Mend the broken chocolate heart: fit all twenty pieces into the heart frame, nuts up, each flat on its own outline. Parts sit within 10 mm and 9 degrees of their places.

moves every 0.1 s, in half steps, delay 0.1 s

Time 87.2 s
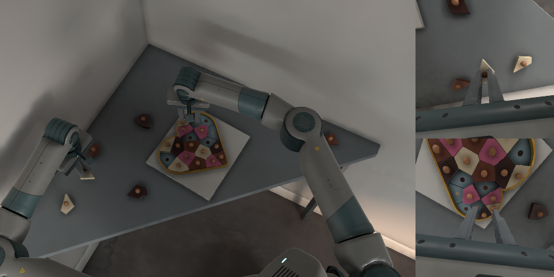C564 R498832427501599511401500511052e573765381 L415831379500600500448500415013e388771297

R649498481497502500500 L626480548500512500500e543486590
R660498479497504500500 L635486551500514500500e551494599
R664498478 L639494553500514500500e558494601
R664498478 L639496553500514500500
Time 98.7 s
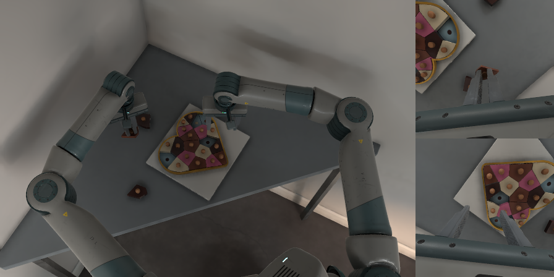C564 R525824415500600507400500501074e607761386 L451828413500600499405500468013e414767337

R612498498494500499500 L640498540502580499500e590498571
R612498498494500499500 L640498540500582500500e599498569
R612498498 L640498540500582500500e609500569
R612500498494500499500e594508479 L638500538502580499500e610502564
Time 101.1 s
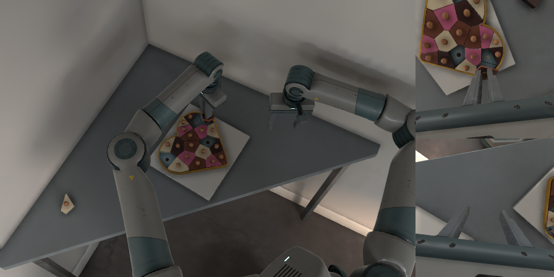C564 R573824415500600500400500501074e649762378 L510830430500600500436500577013e458767362

L495534496
L496534495
L499528496
L500522497
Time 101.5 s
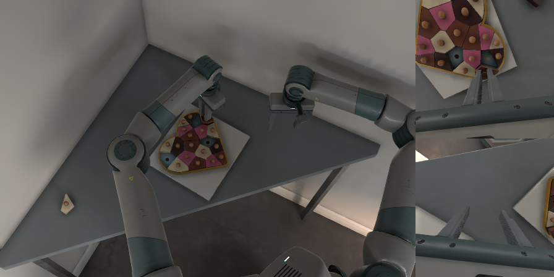C564 R573824415500600500400500501074e649762378 L510835430500600500436500577013e457770362

L502514499
L502510499
L500506497
L500502497500500500512
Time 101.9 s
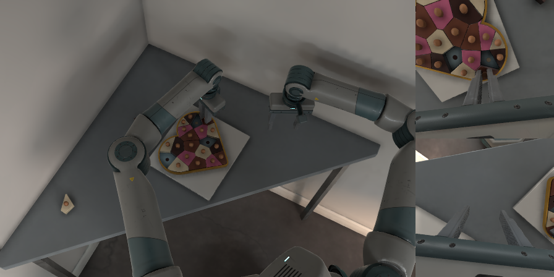C564 R573824415500600500400500501074e649762378 L510839430500600500436500577013e458772362

hold
hold
L498498497
L498494497
L498480497
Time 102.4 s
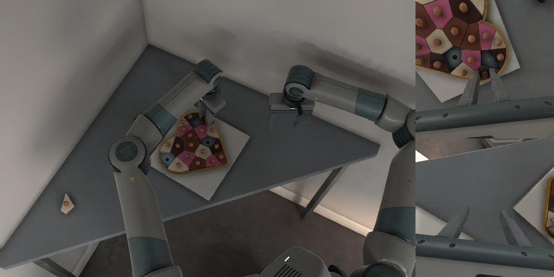C564 R573824415500600500400500501074e649762378 L510839430500600500436500577025e458773362

L498464497
L493458497
L483464497
L462474498
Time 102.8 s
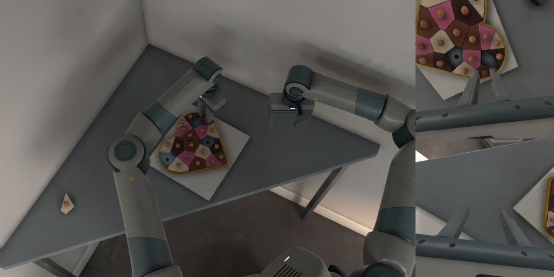C564 R573824415500600500400500501074e649762378 L510835430500600500436500577025e457771362

L436482497500500500540
L404490497500500500540e448494483
L380494498500500500540e432496475
Re496496501 L360498497500500500516e428496468
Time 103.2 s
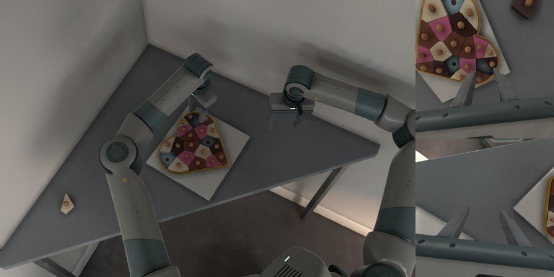C564 R573824415500600500400500501074e649762378 L501832430500600500436500577058e451769360

L350498497
L350502497
L356500498
L377506497
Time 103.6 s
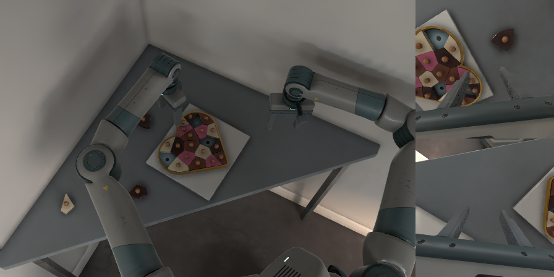C564 R573824415500600500400500501074e649761377 L477832430500600500436500577074e438769354

L400510498
L432510498
L459508498
hold
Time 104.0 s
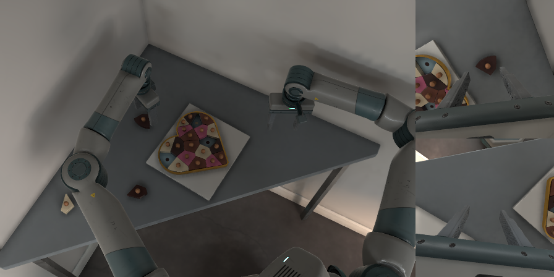C564 R572824415500600500400500501074e649761377 L458833431500600500436500577074e430770350

L493500497
hold
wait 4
L503498498
Le510494507
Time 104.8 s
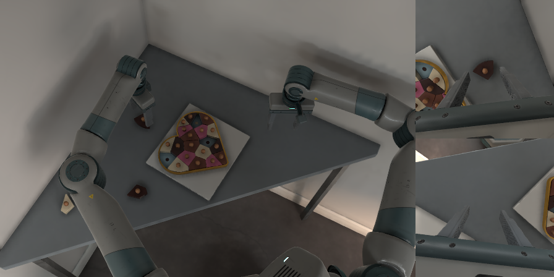C564 R572824415500600500400500501074e649761377 L456834431500600500436500577074e429770349

Re495510504
hold
hold
hold
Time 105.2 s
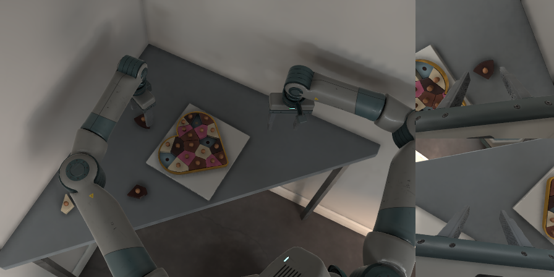C564 R572824415500600500400500501074e649762378 L456834431500600500436500577074e429769349

L500512500500498500460
L500526503500498500460
L501536502500500500471
L501536502
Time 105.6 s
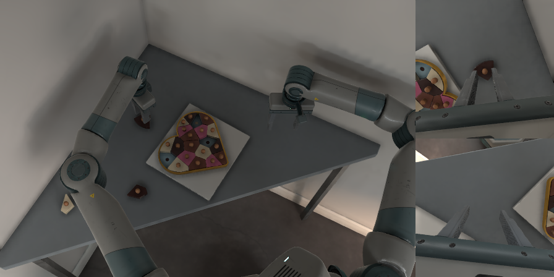C564 R572824415500600500400500501074e649762378 L456837431500600500436500577034e430770349

L500528500
L500520497
hold
L500502497500500500486
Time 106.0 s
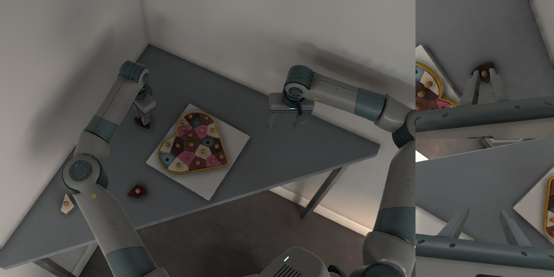C564 R572824415500600500400500501074e649762378 L456842431500600500436500577024e430774350

hold
L500498497500500500496
hold
L500496497500500500496
L499484498
L500470497
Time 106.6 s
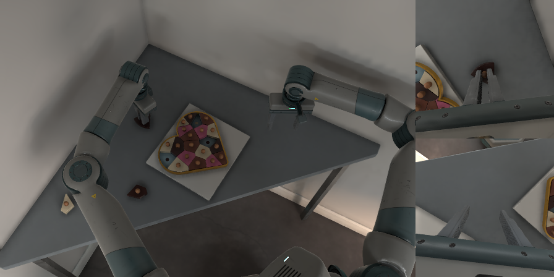C564 R572824415500600500400500501074e649762378 L456842431500600500436500577013e430774350

L503454493500502500500
L507446485500504500500
L516446471500512500500
L526452454500522500500
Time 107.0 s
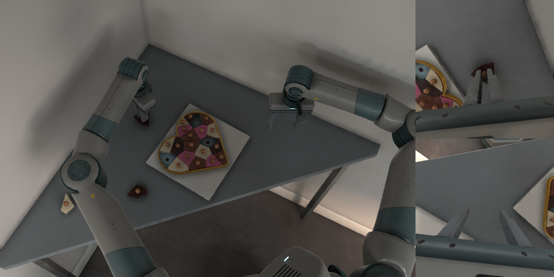C564 R572824415500600500400500501074e649762378 L456836431500600500437500578013e430771349

L538462433500532500500e466484477
L548472416499542498500e461488469
L557482402499548498500e461490469
L560492392497552500500
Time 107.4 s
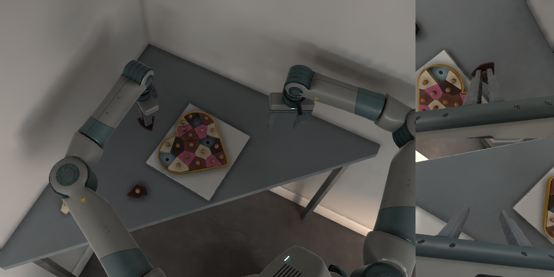C564 R572824415500600500400500501074e649761378 L462829421499600501450499587013e423768345

L562496394497552500500
L558502396497550500500
L550506412499542498500
L541508426499534498500
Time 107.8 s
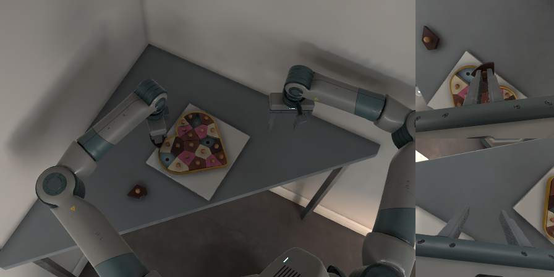C564 R572824415500600500400500501074e649762378 L472828404499600501478499598013e417768339

L528508450497524500500
L519506469497514500500
L510502483
hold
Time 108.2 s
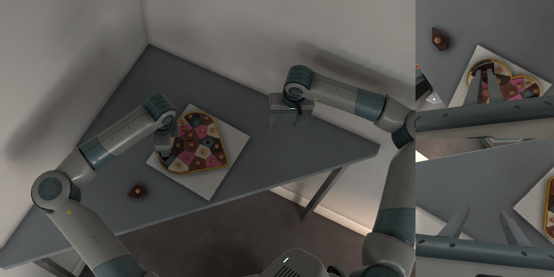C564 R572824415500600500400500501074e649762378 L477830395500600500494500600013e415769337

L502498496500502500500
hold
hold
hold
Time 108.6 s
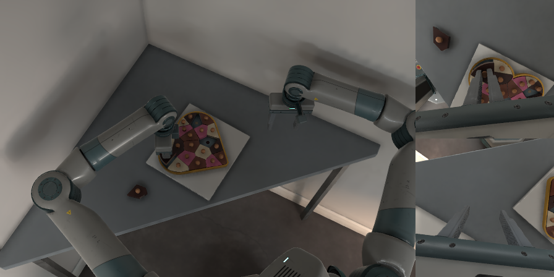C564 R572824415500600500400500501074e649762378 L478830394500600500496500600013e415769337

L502512499
L502524499502502499500
L500534497
L499534498
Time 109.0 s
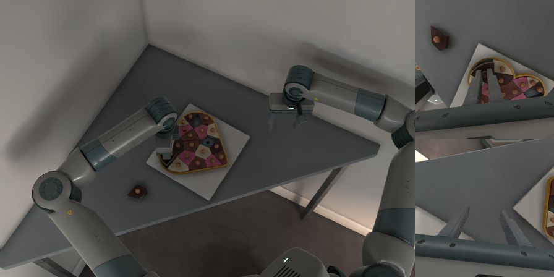C564 R572824415500600500400500501074e649762378 L478833394500600500496500600013e415770337

L499530498
L499522498
L500516497
L500510497
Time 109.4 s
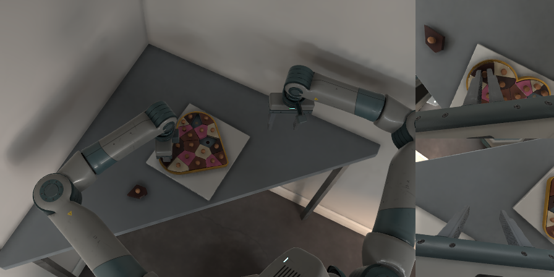C564 R572824415500600500400500501074e649762378 L478838394500600500497500600013e414773337

hold
L500502500500500500513
hold
hold
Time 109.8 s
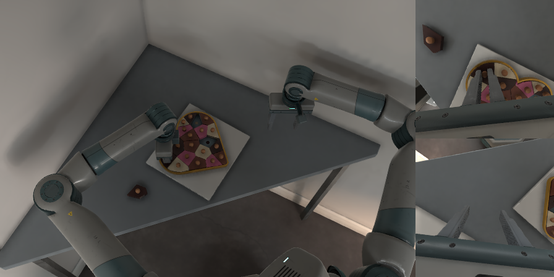C564 R572824415500600500400500501074e649762378 L478839394500600500497500600026e414774337

L500498497
L500494497
L500478497
L500462497
L497458492500502500500
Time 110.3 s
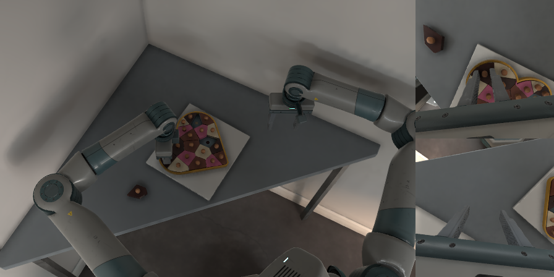C564 R572824415500600500400500501074e649762378 L478838394500600500497500600026e414774337

L492464486
L480474472500506500500
L466484456500510500540
L448492434500514500540
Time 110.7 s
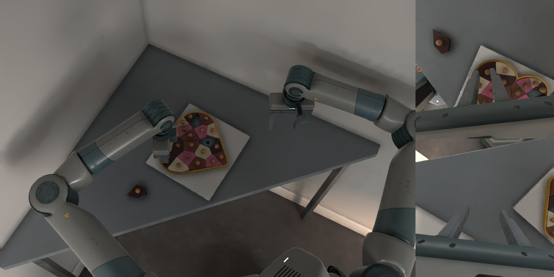C564 R572824415500600500400500501074e649762378 L476832391500600500499500600026e413771335

L433496418500516500540e435498424
L425500406500518500515e430500410
L425504403498520501500e433502408
L435510414498518501500e444508415
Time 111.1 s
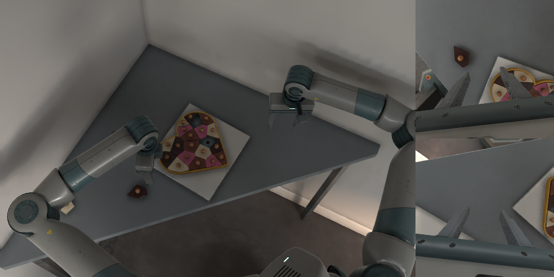C564 R572824415500600500400500501074e649762378 L465832378500600501508499600074e402771323

L448510431498516501500e457508430
L463508452e472506451
L478506469498506501500e483504470
hold
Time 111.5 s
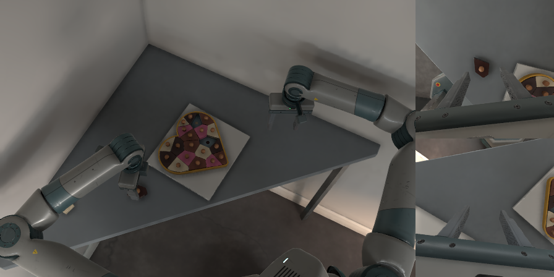C564 R572824415500600500400500501074e649763378 L456834367500600500517500599074e394772310

hold
L500498497
L502498499500500500500
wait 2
L502512499500500500460
L502526499500500500460
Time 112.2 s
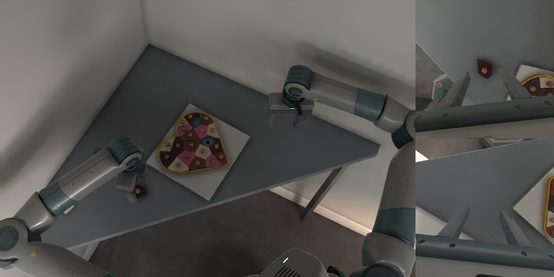C564 R572824415500600500400500501074e649762378 L455834366500600500517500598074e393772308

L500536497500500500460
L500538497500500500487
L500530497
L502520499
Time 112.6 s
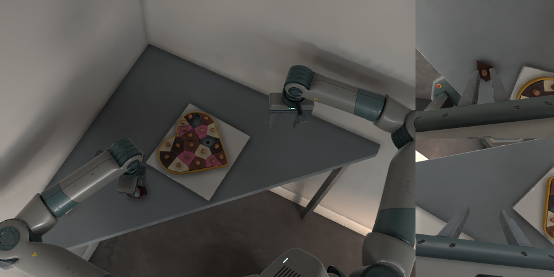C564 R572824415500600500400500501074e649762378 L455839366500600500517500598025e393774308

L502510499
L502502499500500500485
hold
hold
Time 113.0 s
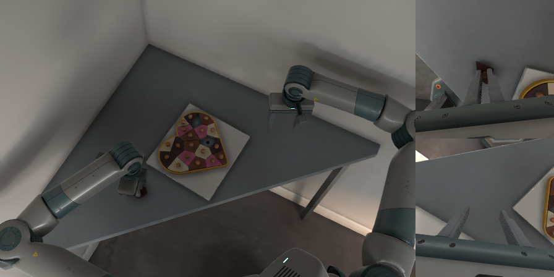C564 R572824415500600500400500501074e649762378 L455842366500600500518500598013e393776308

hold
L502496499500500500496
L502484499
L502470499
L504454499502496499500
L510448503500490500500
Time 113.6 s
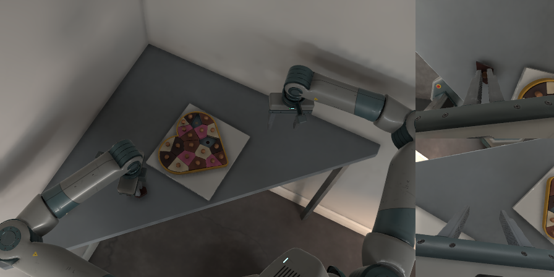C564 R572824415500600500400500501074e649762378 L455840366500600500518500598013e393775308

L517448510500474500500
L528454519500458500500
L541464530500438500500e528478549
L551472537500422500500
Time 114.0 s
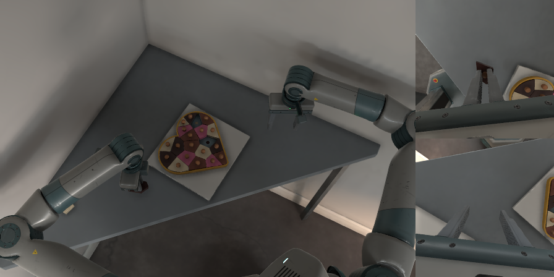C564 R572824415500600500400500501074e649762378 L457832368500600500505500600013e394772311

L559480544500410500500
L564488548500402500500
L567494548500398500500
L568496550501396502500
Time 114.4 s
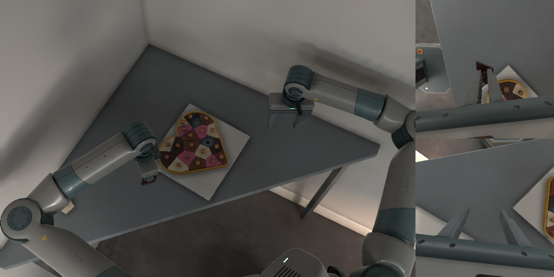C564 R572824415500600500400500501074e649762378 L466829375500600500457500590013e401769321

L568498550501396502500e556494568
L568498550500396500500e560488566
L568498550502396499500
L567498548502396499500
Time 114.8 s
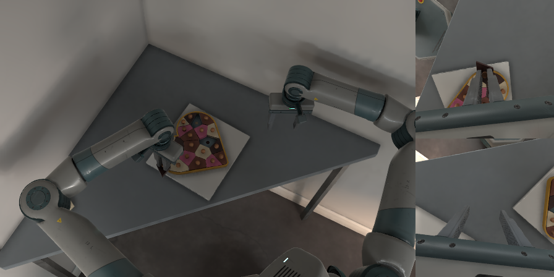C564 R572824415500600500400500501074e649763378 L478828383500600499413500550013e410768333

L567496548503396500500
L567496548500396500500
L568498550500396500500
L565498549502396499500
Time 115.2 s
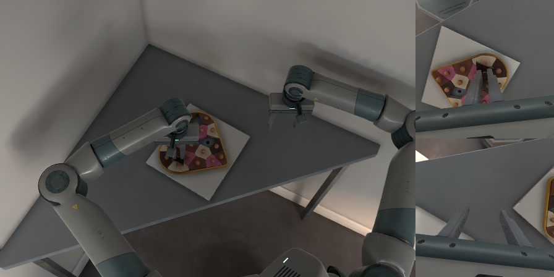C564 R572824415500600500400500501074e649763378 L489828392500600500400500491013e420766342

L565500549503396500500e569492549
L565500549503396500500
L564502548502398499500
L562504544502404499500
